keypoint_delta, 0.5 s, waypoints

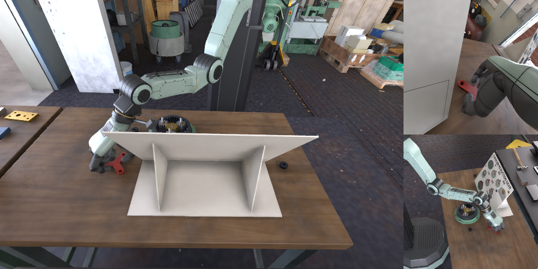R -260 506 389, 0 100 0, -78 0 -63, 19, tips 22 29 129, 23 83 130, 8 52 90, -13 49 79. Base. Camera 511, 2 68 74, 100 -4 0

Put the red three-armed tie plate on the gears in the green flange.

R501507500496500498503500504t501500499i500500500m501500500r500500500 B500500500
